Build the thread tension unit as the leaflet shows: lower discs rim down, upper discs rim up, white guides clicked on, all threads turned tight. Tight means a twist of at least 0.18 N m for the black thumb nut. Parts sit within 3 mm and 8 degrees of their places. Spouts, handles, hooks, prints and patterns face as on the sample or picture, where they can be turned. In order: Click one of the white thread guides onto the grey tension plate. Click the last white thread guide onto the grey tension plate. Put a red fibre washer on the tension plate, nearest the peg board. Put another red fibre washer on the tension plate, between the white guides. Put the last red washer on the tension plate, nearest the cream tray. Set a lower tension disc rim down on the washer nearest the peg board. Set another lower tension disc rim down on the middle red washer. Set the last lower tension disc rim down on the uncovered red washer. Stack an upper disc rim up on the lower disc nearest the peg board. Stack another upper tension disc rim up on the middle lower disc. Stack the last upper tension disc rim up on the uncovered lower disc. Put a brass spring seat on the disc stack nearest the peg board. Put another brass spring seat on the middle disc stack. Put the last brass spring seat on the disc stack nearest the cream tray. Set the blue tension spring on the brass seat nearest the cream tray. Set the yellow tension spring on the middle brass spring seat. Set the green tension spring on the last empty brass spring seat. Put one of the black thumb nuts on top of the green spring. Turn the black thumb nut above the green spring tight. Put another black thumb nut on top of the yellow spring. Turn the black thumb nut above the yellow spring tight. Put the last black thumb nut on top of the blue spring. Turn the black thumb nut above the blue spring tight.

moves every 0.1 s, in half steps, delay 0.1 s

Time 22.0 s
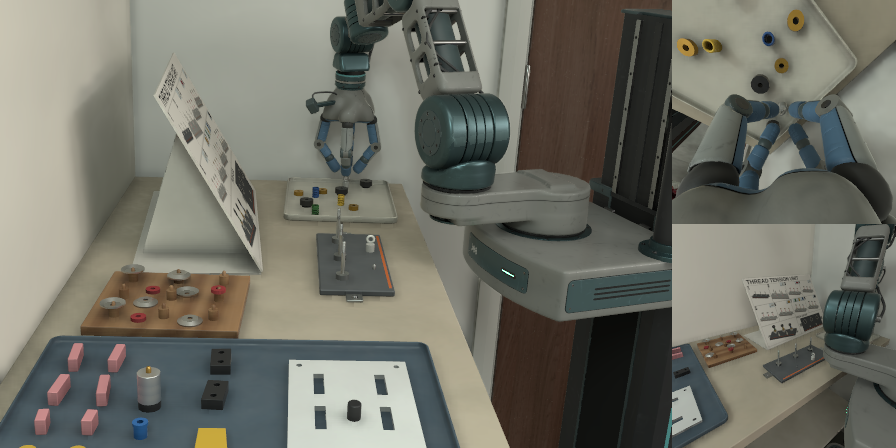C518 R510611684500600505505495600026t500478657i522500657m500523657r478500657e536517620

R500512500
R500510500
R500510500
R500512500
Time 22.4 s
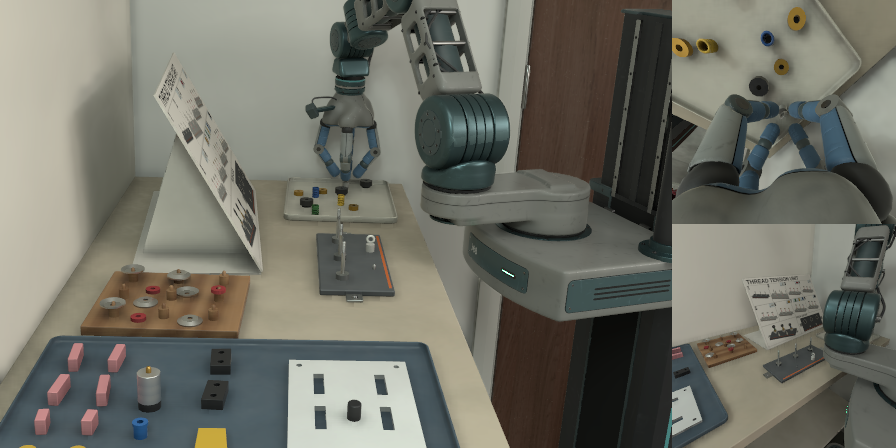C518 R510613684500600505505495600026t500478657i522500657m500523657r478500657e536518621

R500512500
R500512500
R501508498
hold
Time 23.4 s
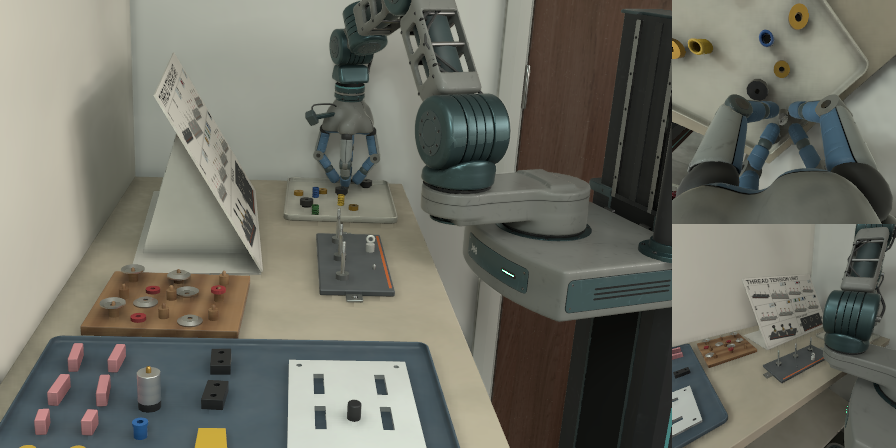C518 R510616684500600505505495600026t500478657i522500657m500523657r478500657e535518622

Rt500507501m500495500
Rt500510498m500495500
Rt500509497m500495500
Rm500495500
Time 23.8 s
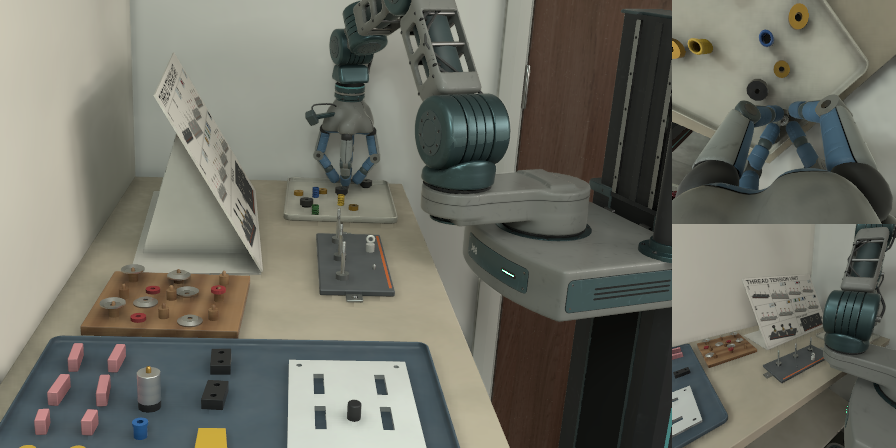C518 R510616684500600505505495600009t500489657i522500657m500517657r478500657e535518622

Rt500503499m500494499
Rm500493498
Rt500501500m500492497
Rt500503499m500492497
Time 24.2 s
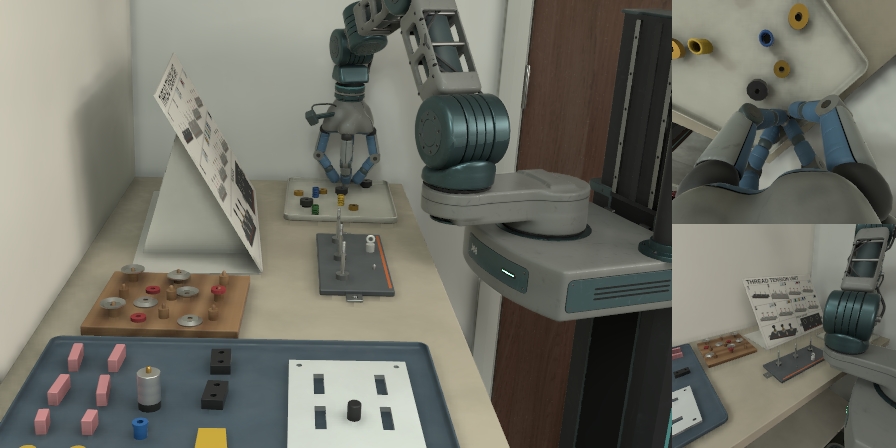C518 R510616684500600505505495600000t500492656i522500657m500512657r478500657e535518622

Rt500504499m500492497
Rt500506498m500491496
Rt500507497m500489494
R500492500t500507496
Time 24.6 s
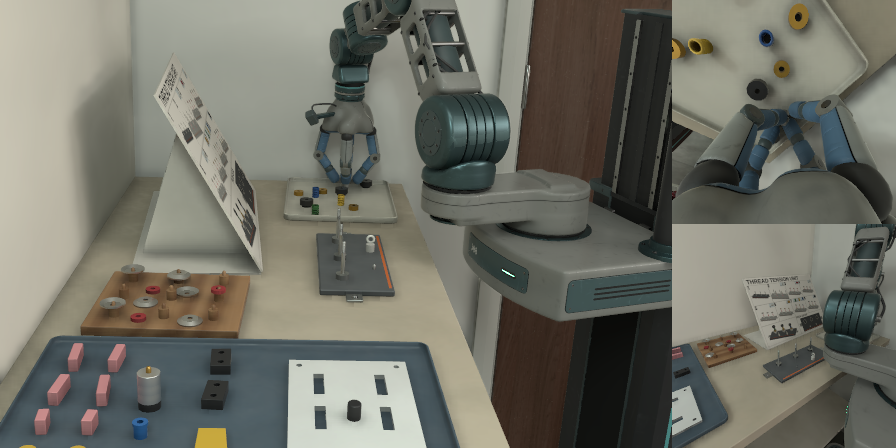C518 R510616684500600505505495600000t500493657i522500657m500511657r478500657e535518622

R501484498
R503474492
R502468484
R503468469
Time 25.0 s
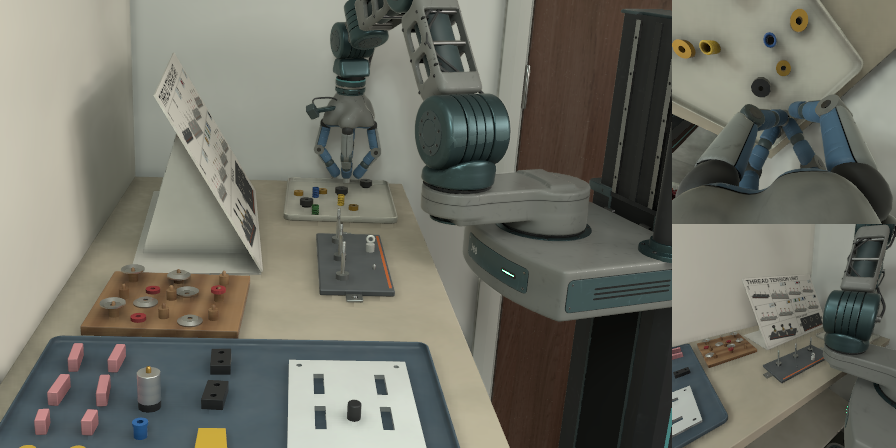C518 R510612683500600505505495600000t500494656i522500657m500510657r478500657e536517620

R505474455
R507480439
R505486425
R508492407498498499500
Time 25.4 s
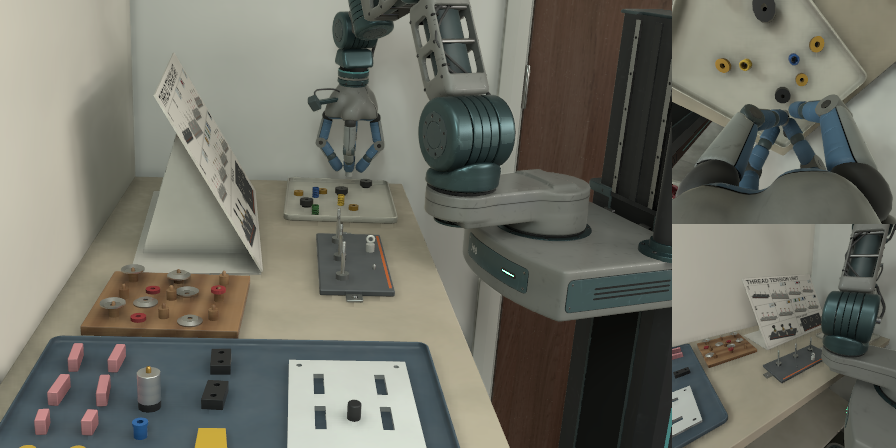C518 R511607672500600505505495600000t500494656i522500657m500510657r478500657e539513611

R510494395498496499500
R512494390497496501500
R511496387496496501500
R510496389496496499500
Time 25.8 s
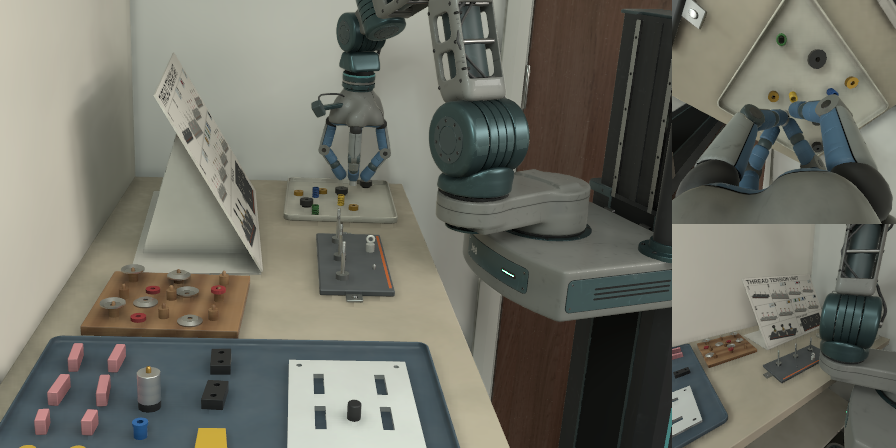C518 R513606650499600505503495600000t500494656i522500657m500510657r478500657e545508594

R510496389
R511496387498496499500
R511496387
R510496389496496499500
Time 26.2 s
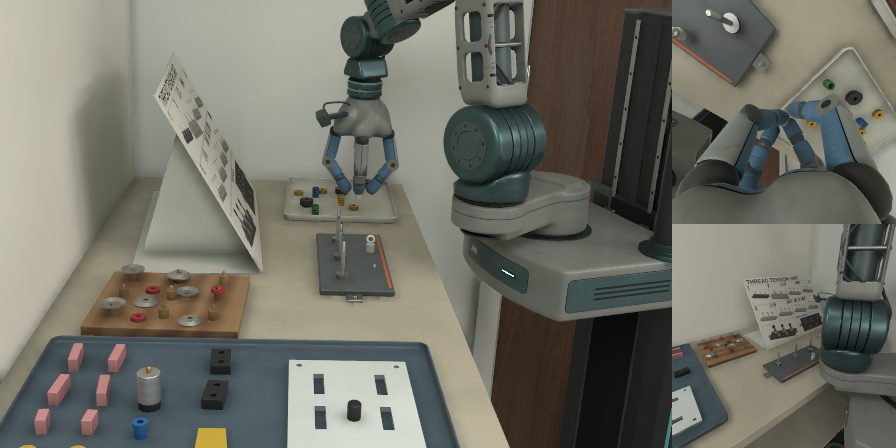C518 R516605626499600504500496600000t500494656i522500657m500510657r478500657e555504577

R510496389
R510496389496496499500
R512496388
R510496389496496501500
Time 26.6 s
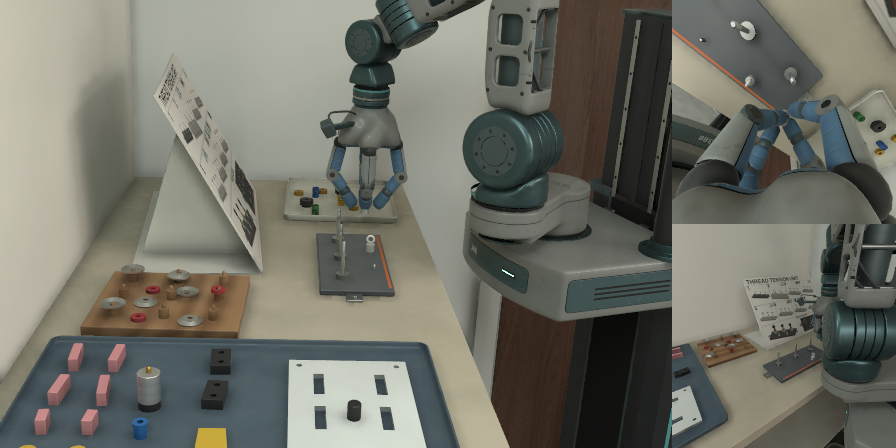C518 R518604602500600502498498600000t500494656i522500657m500510657r478500657e567503564

R509496391
R508498399498498499500
R509502410498498499500
R507510428
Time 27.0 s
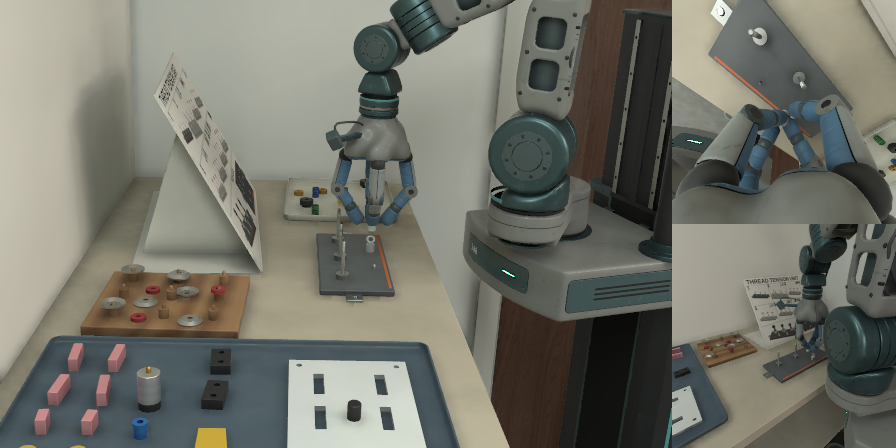C518 R520604579500600501496499600000t500494656i522500657m500510657r478500657e579503558

R505516444497498501500
R502524465
R502528482
R500526494
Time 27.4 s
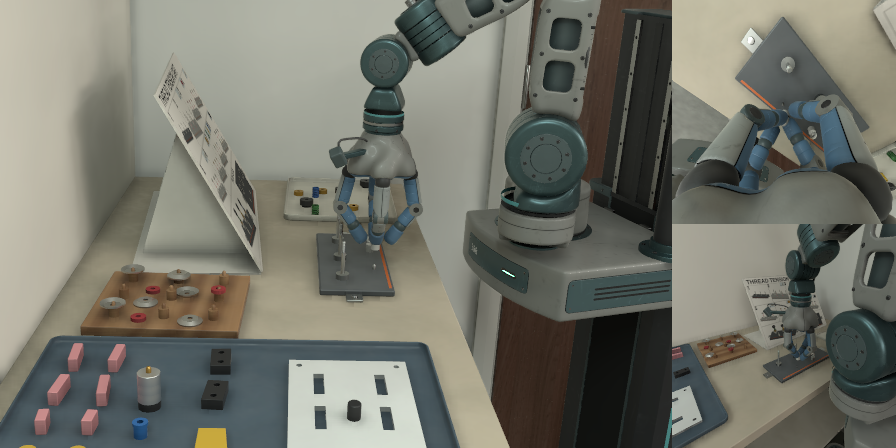C518 R521608569499600500495499600000t500494656i522500657m500510657r478500657e581503558

R501520498
R500512500
hold
hold
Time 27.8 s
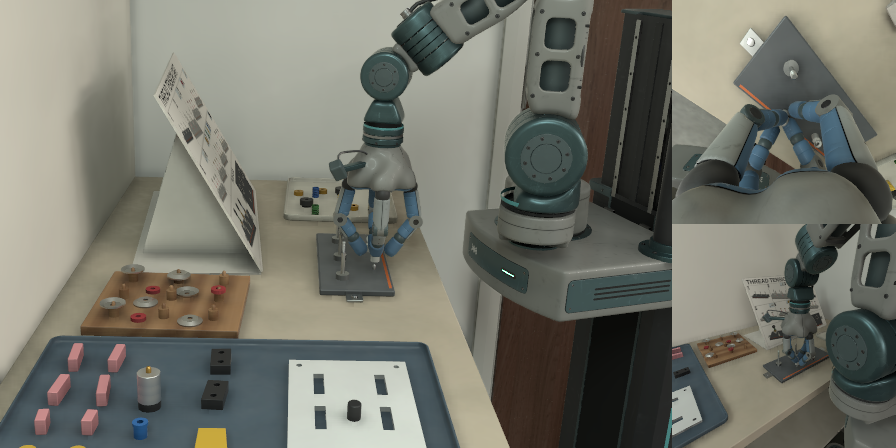C518 R521612568499600500495500600000t500494656i522500657m500510657r478500657e579503558

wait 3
R501504503
R501506503
R502506501
R500506500
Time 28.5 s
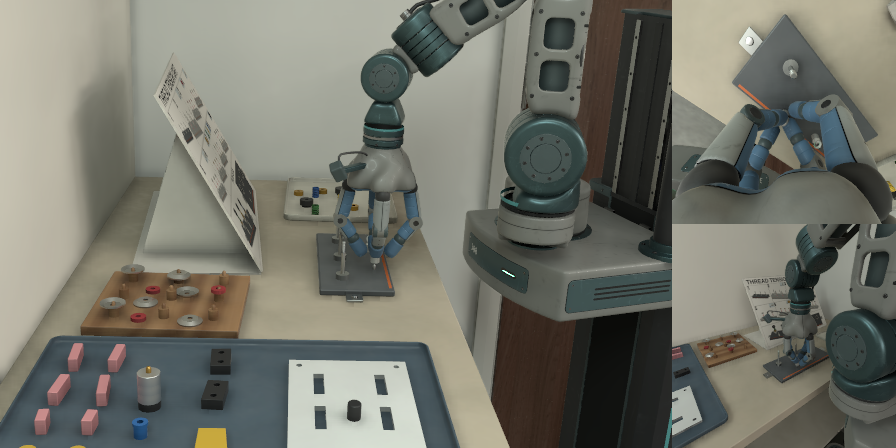C518 R521612568499600500495500600000t500494656i522500657m500510657r478500657e578503558

R500506500
R500506500
R500508500
R500508500
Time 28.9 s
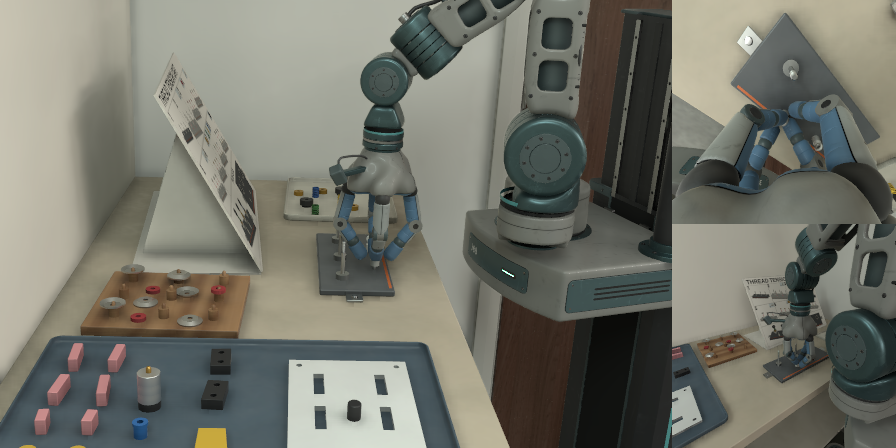C518 R521613568499600500495500600000t500494656i522500657m500510657r478500657e577503558

R500506500
R500504500
hold
R500502500
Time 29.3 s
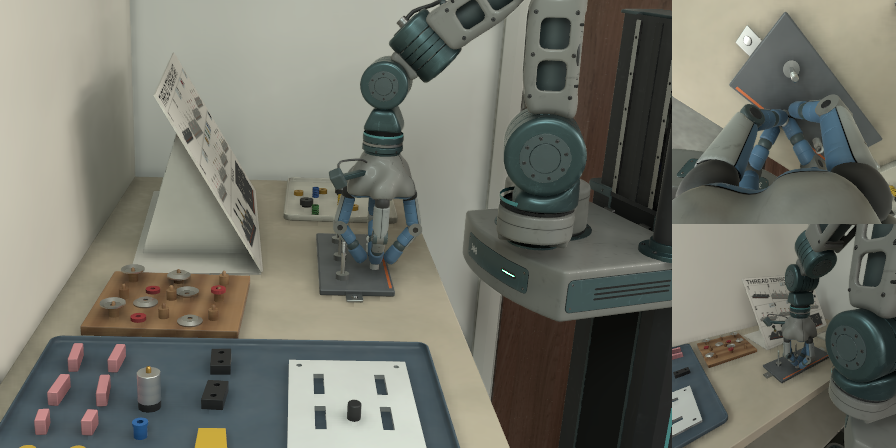C518 R521615568499600500495500600000t500494656i522500657m500510657r478500657e576503559

Rt500500499m500492495
Rm500489494
R500504500t500501498
R500508500t500504497m500489494
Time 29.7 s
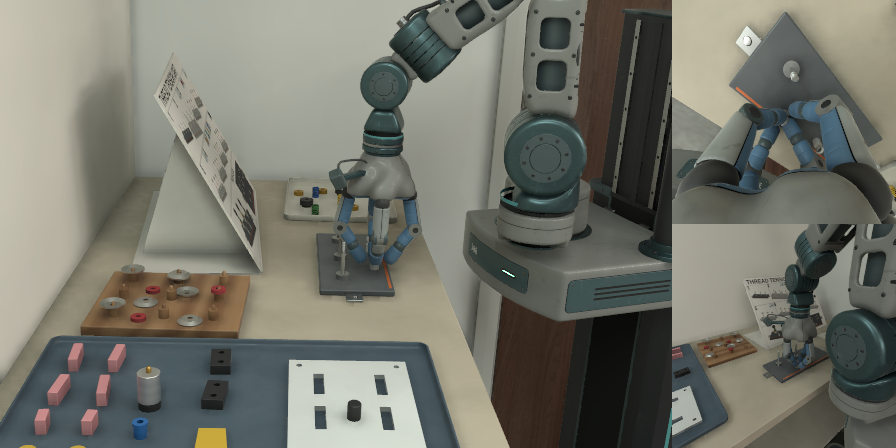C518 R521615568499600500495500600000t500492656i522500657m500509656r478500657e576503559

R501510498t500506497m500489494
R501512498t500508497
R501514498
R501518498
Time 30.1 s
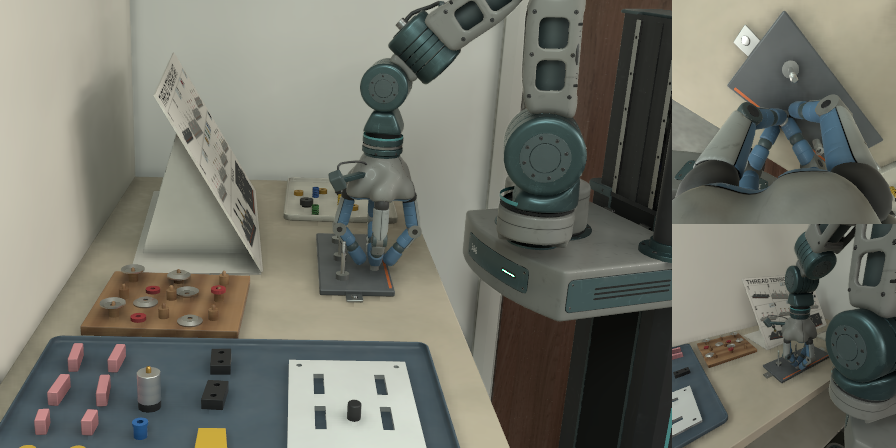C518 R521615568499600500495500600000t500492656i522500657m500508656r478500657e575503559

R503522499t500502500m500495498
R503526499t500503500m500492497
R503528499t500504500
R498500499
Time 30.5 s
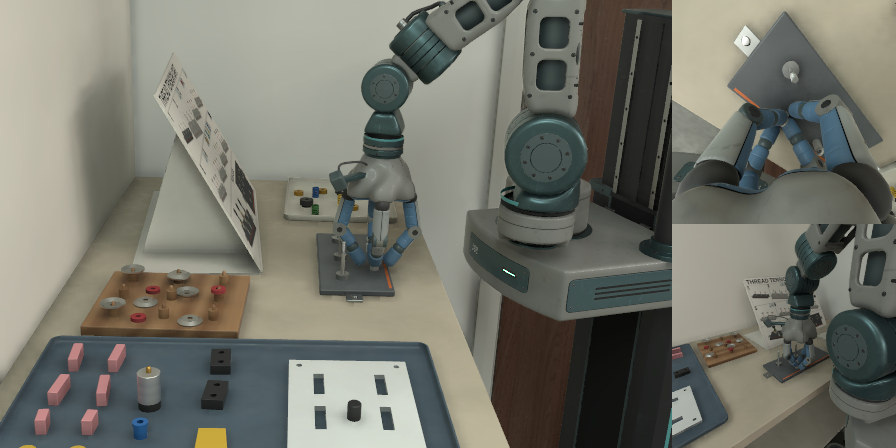C518 R521616568498600500495500600000t500493656i522500657m500509656r478500657e575503559

R500502500t500505499m500493497
R500506500
hold
Rt500505498
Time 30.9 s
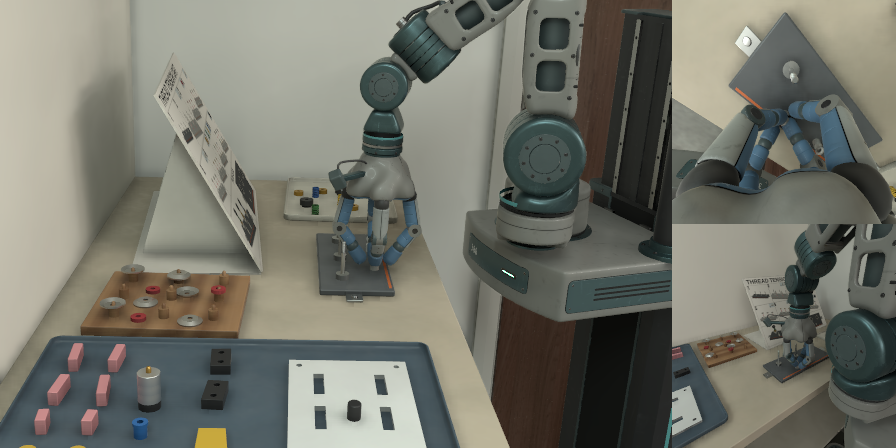C518 R521615568499600500495500600000t500493657i522500657m500510657r478500657e576503559

hold
Rt500503499m500495497
R502504501t500501499m500499499
Rt500498500i502500500m500501500r498500500
R502502501t500496500i504500500m500503500r496500500
Rt500491500i506500500m500508500r494500500
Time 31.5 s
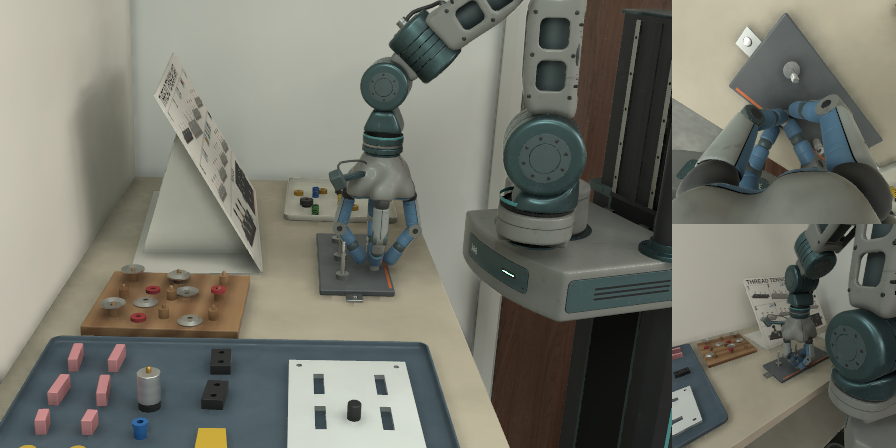C518 R521615568499600500495500600000t500493657i523500657m500511657r477500657e576503559

R500500500t500486500i502500500m500510500r498500500
R500494500t500487500i498500500m500510500r502500500
R500484500t500494500i494500500m500504500r506500500
R498472499t500500501i494500500m500500501r506500500
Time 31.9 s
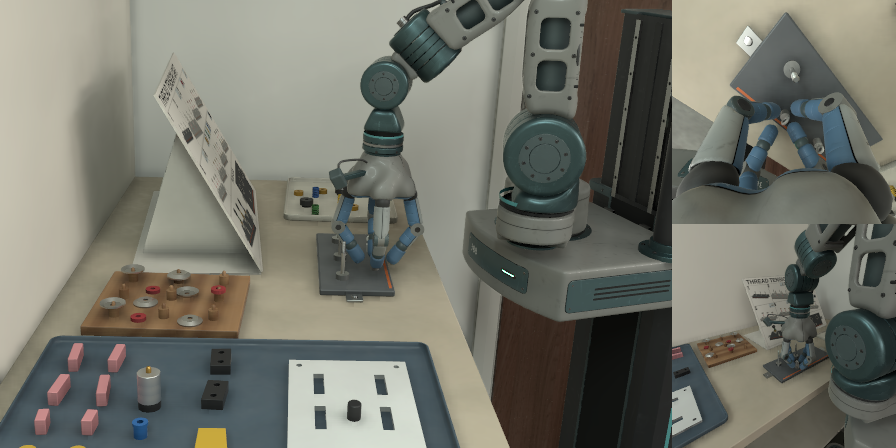C518 R521614568499600500495500600023t500479657i525500657m500521657r475500657e576503559

R494462494501496498500t500502500
R489456483501492498500
R481456470500486500500m500499500
R476458460498482499500
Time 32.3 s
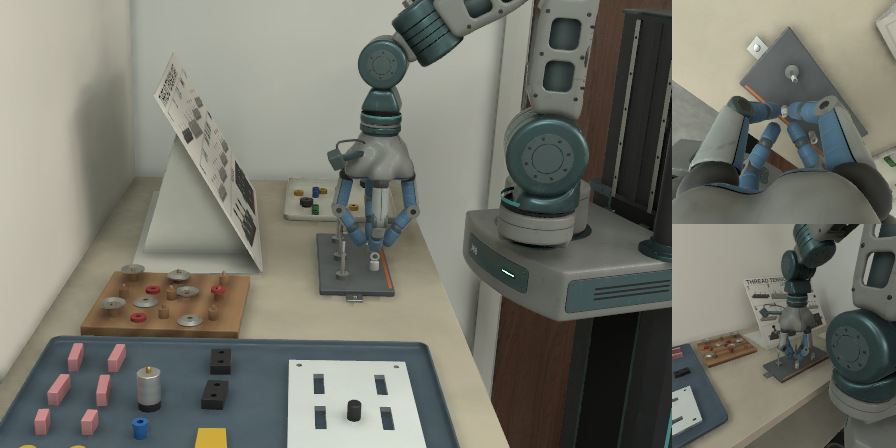C518 R520606566500600500491500600021t500480657i520500657m500520658r480500657e581503558

R475464457499480497500e492500493
R477476464501484498500
R487494476500492500500
R490506488
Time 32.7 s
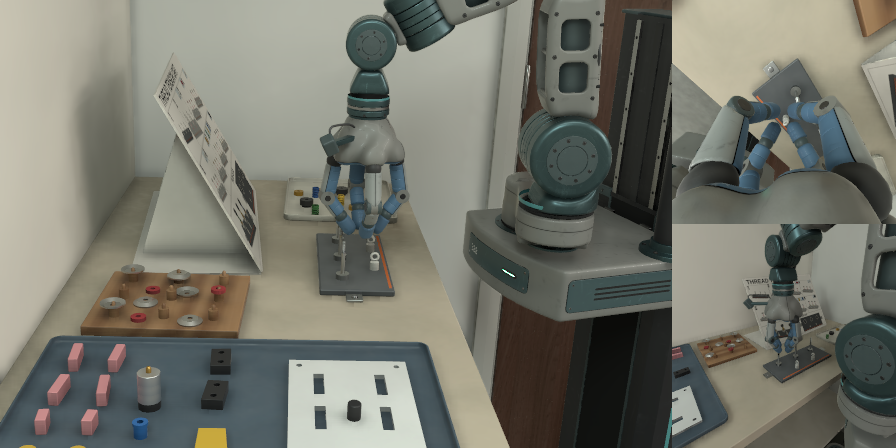C518 R515599558501600500479500598020t500480657i520500657m500520658r480500657e580503557

hold
R501502498500498500500
hold
hold
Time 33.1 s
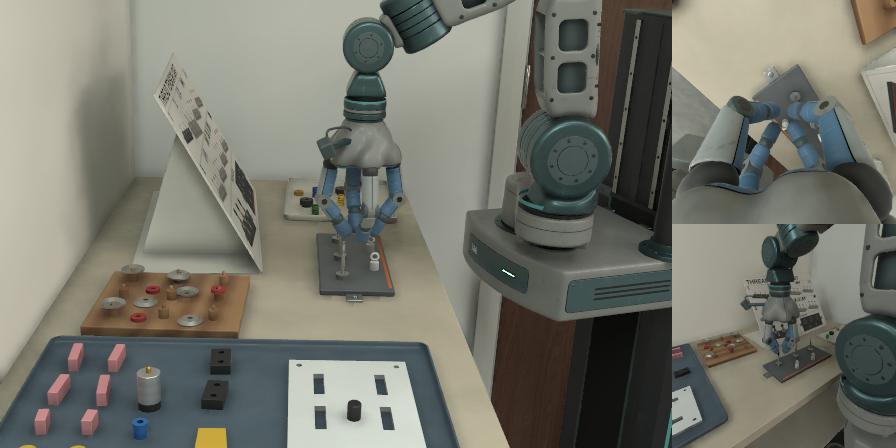C518 R514600556500600500478500597020t500480657i520500657m500520658r480500657e579503557

Rt500499501i502500501m500501500r498500501
Rt500486505i515500505m500514504r485500505
Rt500461507i558500505m500540507r442500505
Rt500442503i580500495m500561503r420500495
Rt500444496i581500482m500561496r419500482
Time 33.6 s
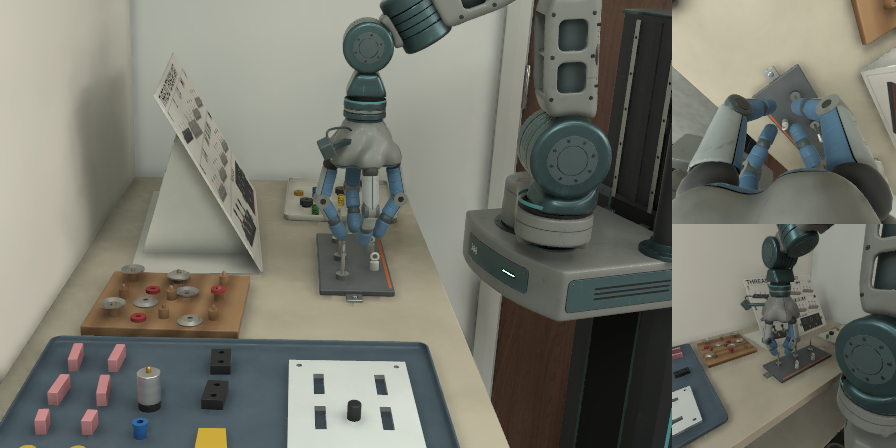C518 R514600556500600500478500597047t500466662i535500662m500532662r465500662e579503557

Rt500461493i552500480m500542493r448500480
hold
Ri514500490r486500490
Ri510500492r490500492
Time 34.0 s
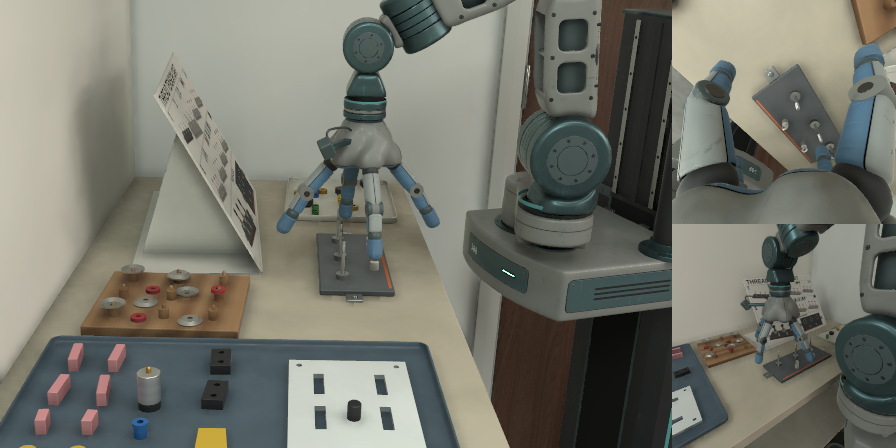C518 R514600556500600500478500597160t500408658i613500647m500590659r387500647e579503557

R496500499t500508499i509500493m500493499r491500493
R486502493t500512500m500489500
R471504485500494500500m500489499
R453508477499484502500t500511499m500490499
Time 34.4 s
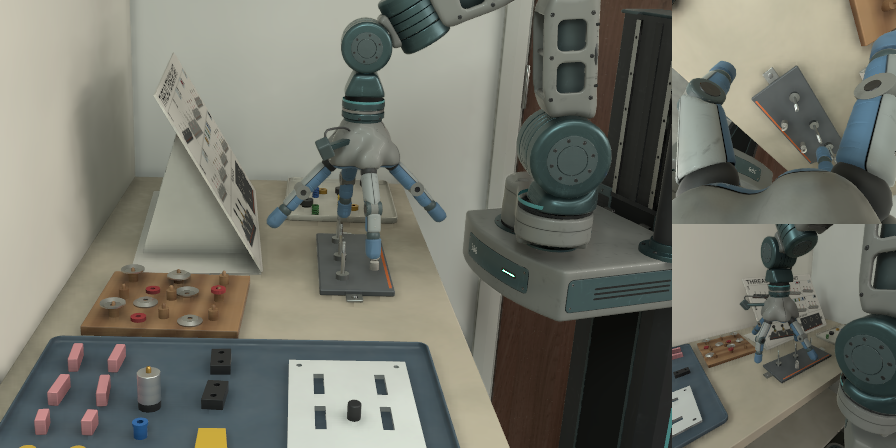C518 R513600556501600500478500597154t500414658i623500639m500587658r376500639e577503557

R437510469499472502500t500511500m500490500
R423512460499462502500t500511500m500488500
R413514452499454502500t500512500m500488500
R412514449497450503500t500512500m500489500
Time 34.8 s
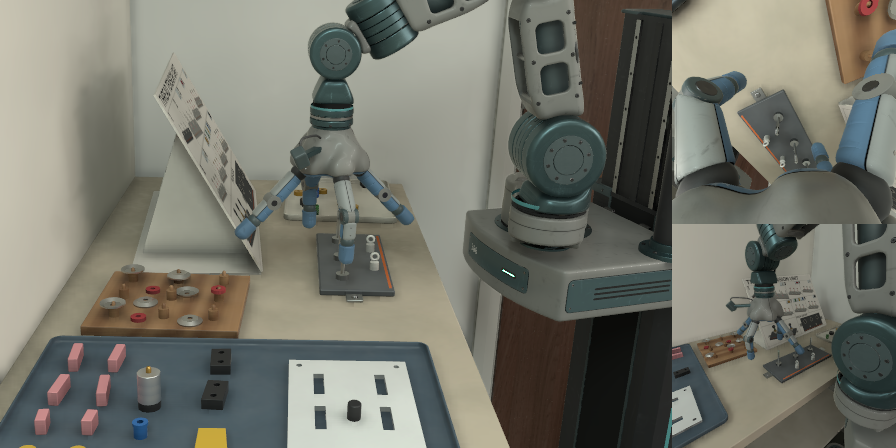C518 R500602549500600500459500591128t500427658i624500638m500575658r376500638e565505556

R412514449497450503500t500511500m500489500
R412514454497450503500t500512500m500488500
R414514456497454503500t500512500m500488500
R424514464497464503500t500512500m500488500
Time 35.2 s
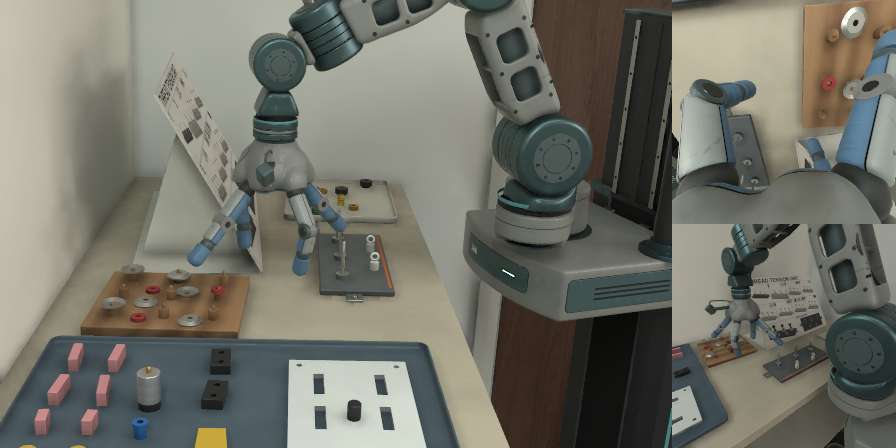C518 R481605539499600499429500571101t500441658i624500638m500561658r376500638e546511553

R439510474497474503500t500512492m500488500
R457506485497486503500t500512482m500488492
R474504491499494502500t500512476m500488483
R487502495t500512478m500488476
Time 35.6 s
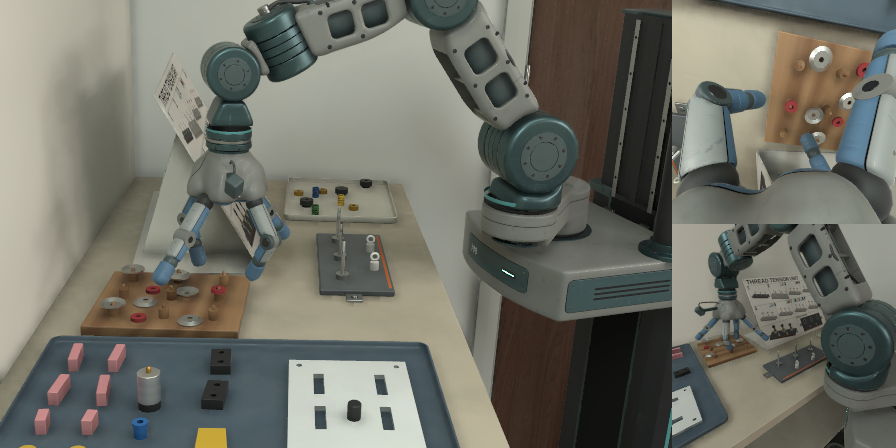C518 R468608533499600497416500555071t500458650i624500638m500547657r376500638e534516551

R496500499t500511486m500488476
Rt500510493m500489483
Rt500503498m500490491
Rt500502499m500501500
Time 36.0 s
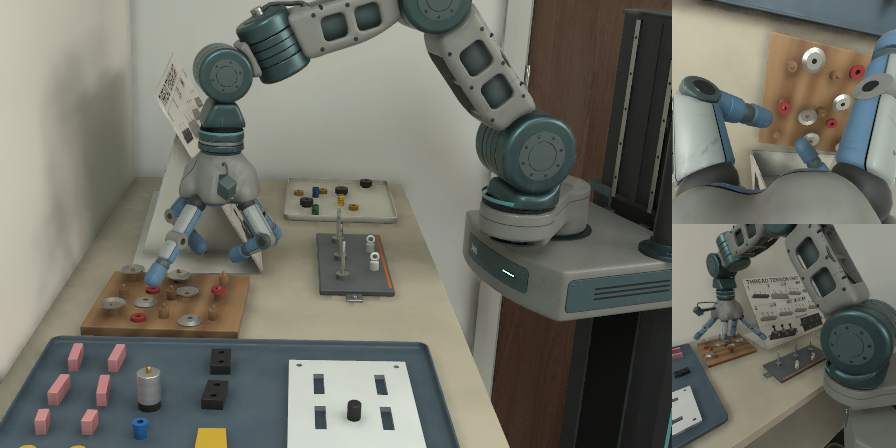C518 R466608532498600497416500554041t500472628i624500638m500532631r376500638e532517551

Rt500501500m500499499
Rt500503498i499500501m500497497r501500501
Rt500505497i496500503m500491494r504500503
R501504498t500506495i493500506m500489492r507500506
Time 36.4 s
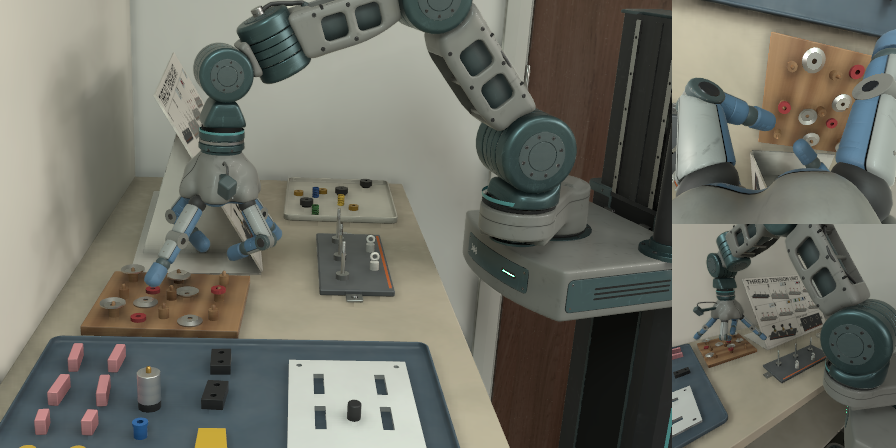C518 R466608532498600497416500554034t500475627i624500638m500528627r376500638e533517551

R499516496503504499500t500499501i501500499m500501501r499500499e497510490
R498528493503506497500m500502504e490518486
R500542494503504497500m500504505
R499546497503504499500
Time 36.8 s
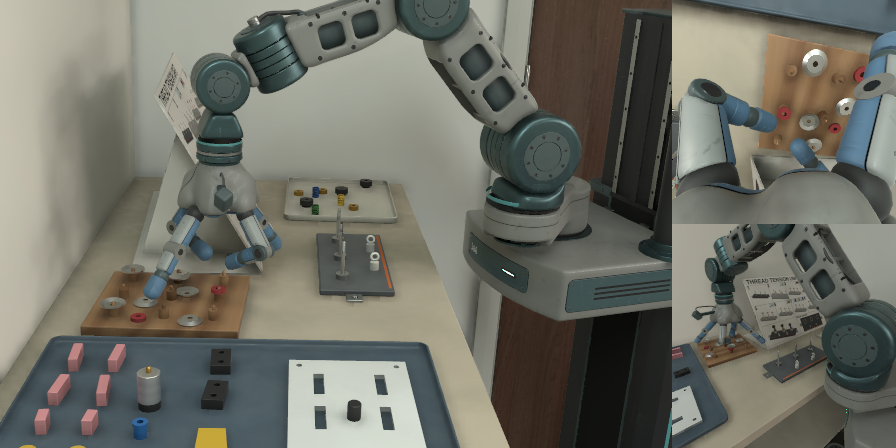C518 R466612531500600499417500556030t500476627i623500639m500524626r377500639e531519549

R501536498
R501524498
R500516500
R500512500
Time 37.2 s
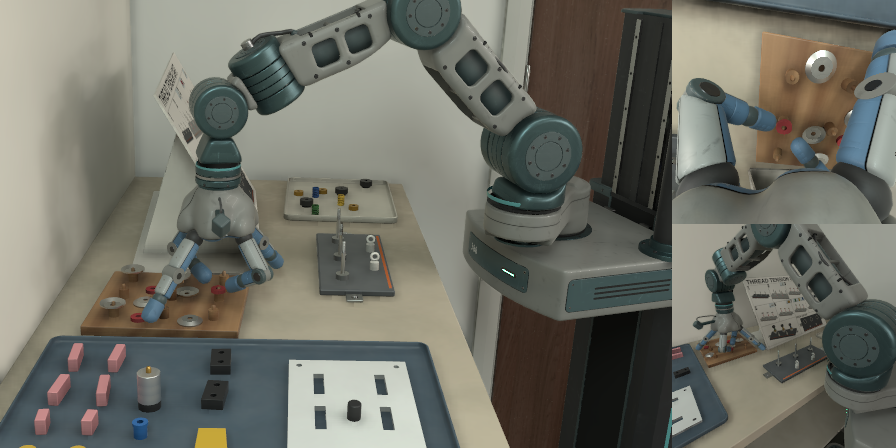C518 R466619530500600500418500558031t500475627i624500638m500525628r376500638e529522548

hold
hold
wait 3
Rt500505500m500495500
hold
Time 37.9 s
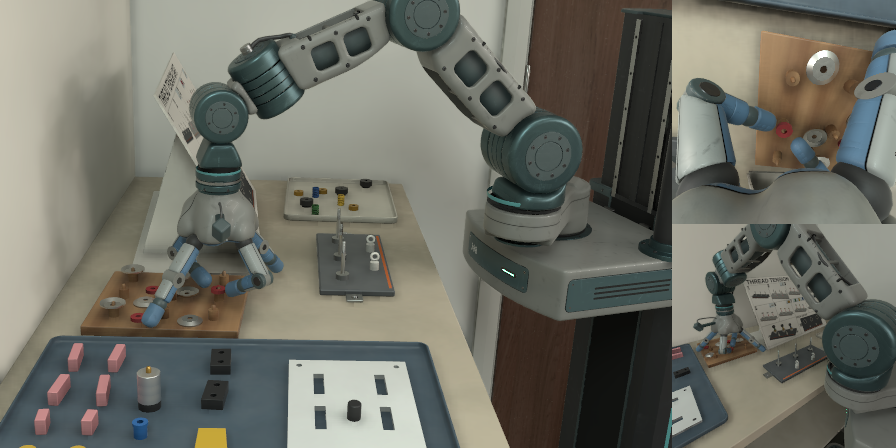C518 R466620530500600500418500557031t500475627i624500638m500525628r376500638e528522548

Rm500495500
Rt500505500m500495500
Rt500505500m500495500
Rt500505500m500495500
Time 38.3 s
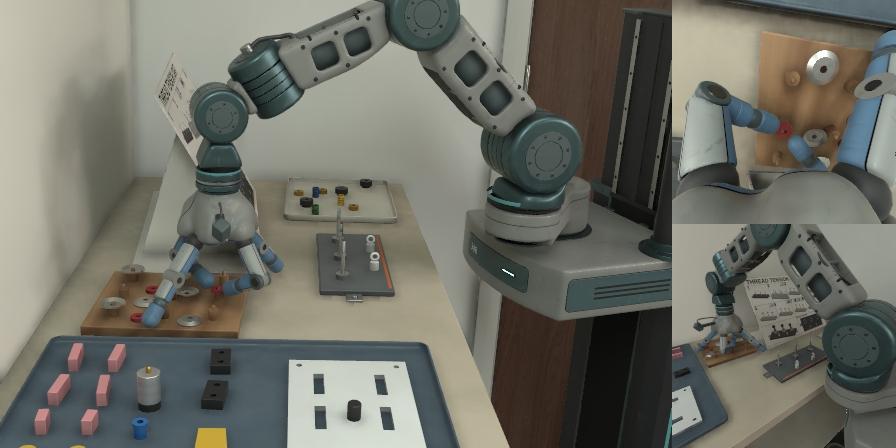C518 R466620530500600500418500557022t500480627i624500638m500520628r376500638e528522548

Rt500505500m500495500
Rt500505500m500495500
Rt500500499m500499498
Rt500501498i496500503m500497497r504500503
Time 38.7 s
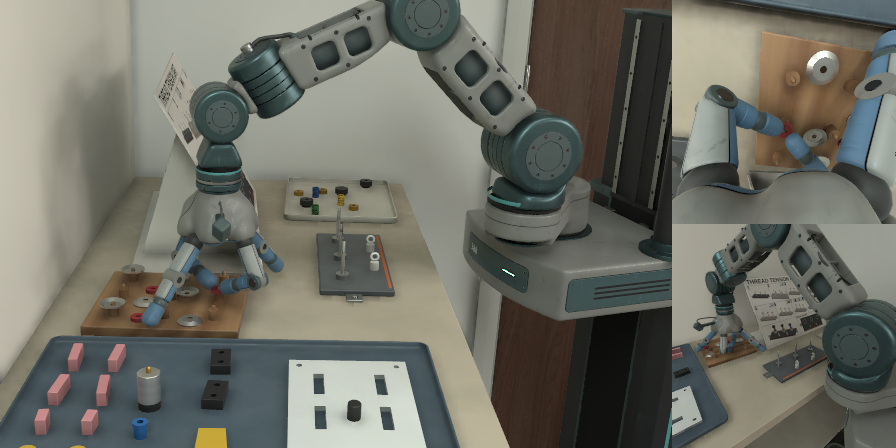C518 R466620530500600500418500557010t500486628i624500638m500515628r376500638e528522548

Ri494500505r506500505
Rt500502499i493500506m500497498r507500506
Ri494500505r506500505
Ri494500504r506500504
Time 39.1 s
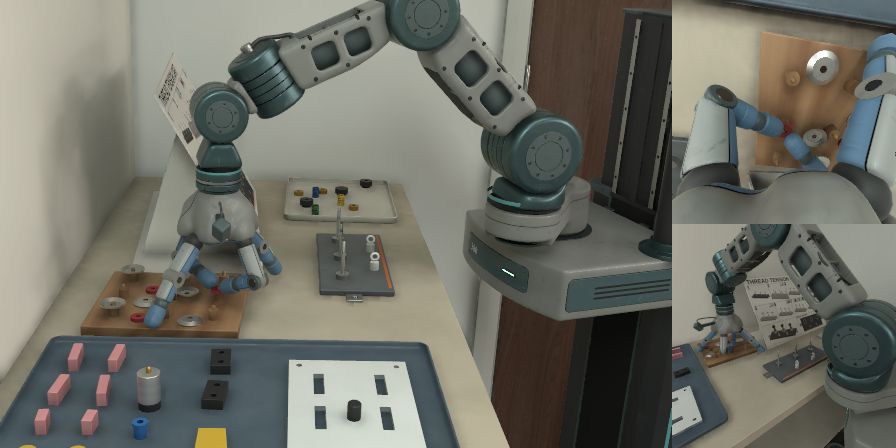C518 R466620530500600500418500557010t500485627i619500642m500515627r381500642e528522548

Ri494500504m500496498r506500504
Ri506500495r496500497
Ri506500495
hold
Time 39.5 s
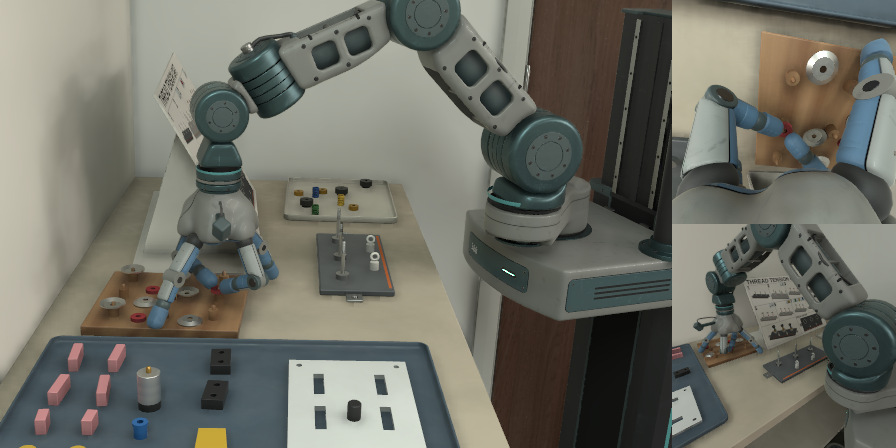C518 R466620530500600499418500557010t500485627i616500645m500514627r386500646e529522548

Ri505500496r497500497
Ri502500498r498500498
Ri502500499r498500498
Ri502500498r496500496
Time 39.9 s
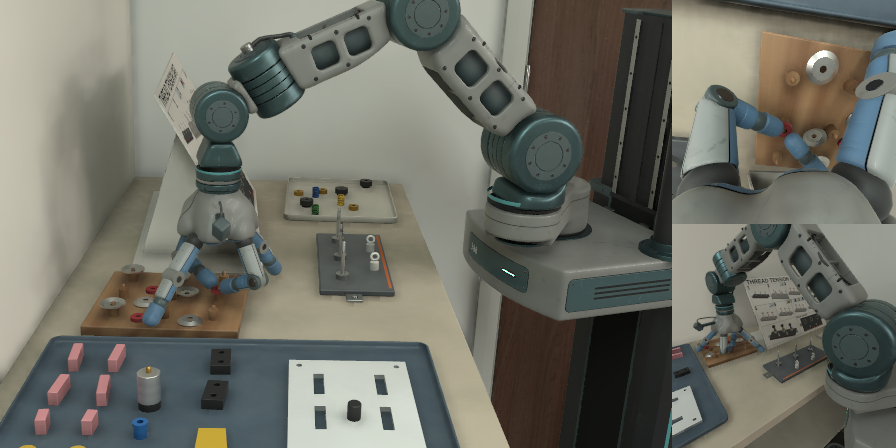C518 R466620530500600500418500557010t500485627i623500639m500514627r380500641e528522548

hold
hold
hold
R500494500
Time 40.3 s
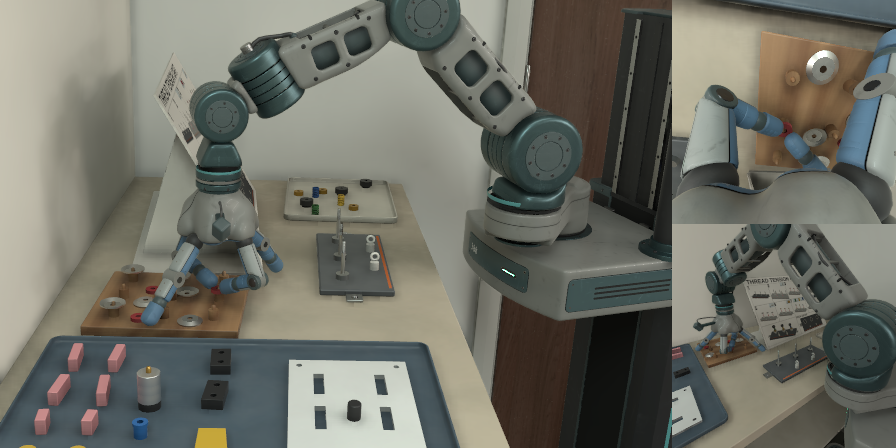C518 R466620530500600500418500557010t500485627i625500637m500514627r377500638e528522548

R499486502
R503478503
R510472508
R526472516
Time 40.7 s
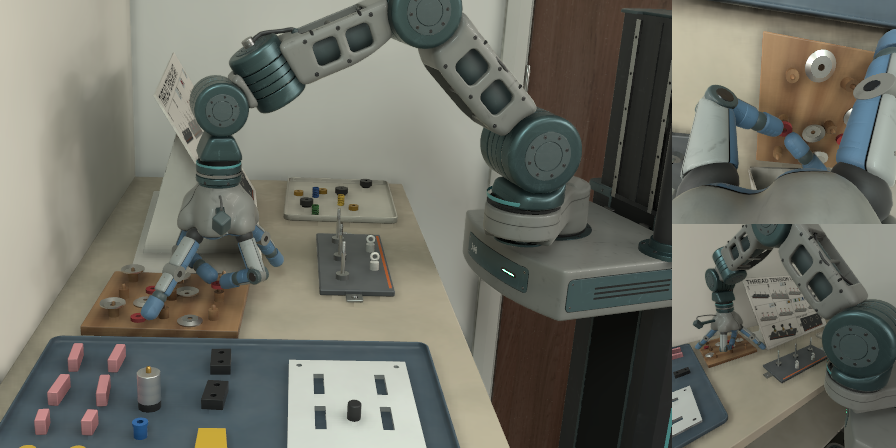C518 R466618531500600500418500557010t500485627i625500637m500514628r376500638e529521548

R540472525
R556476535501498498500
R567478543
R577480551
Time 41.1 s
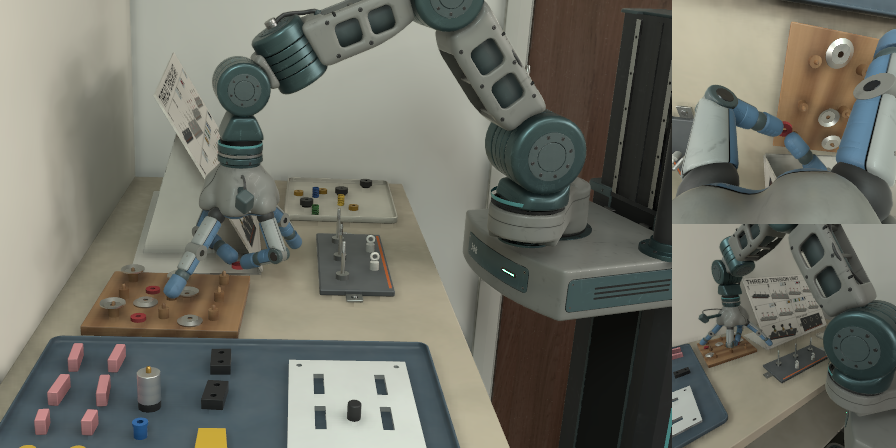C518 R475612536500600500418500557010t500485627i625500637m500514628r376500638e538515551

R582482555
R584484556
R585484554503498499500
R578486549
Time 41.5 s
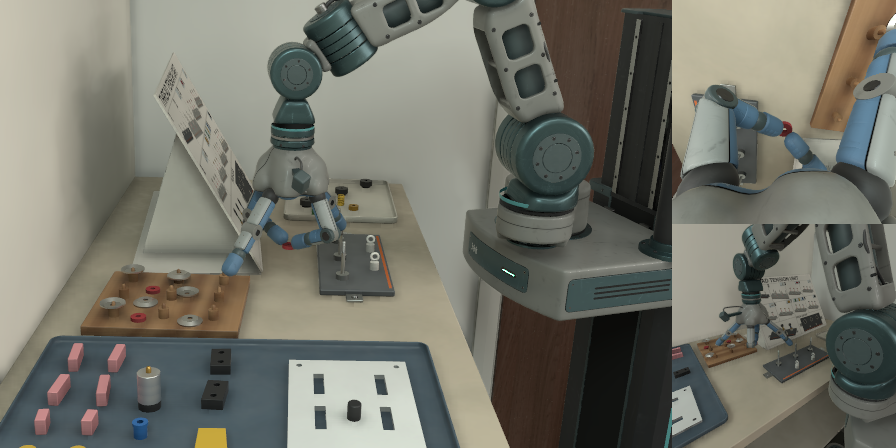C518 R492608547500600499418500557010t500485627i625500637m500514628r376500638e554507555

R567492543
R549498535501500498500
R534504525
R519510513
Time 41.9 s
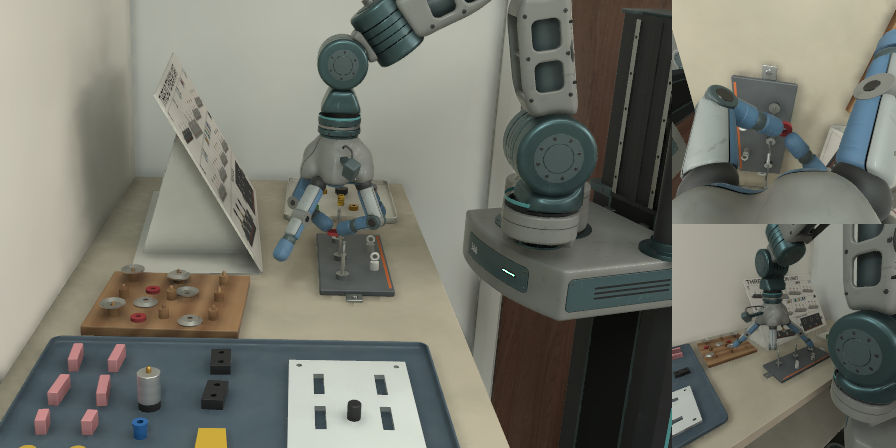C518 R506606556499600500417500556010t500485627i625500637m500514628r376500638e568504557

R507512505
R502508501
hold
R500500500
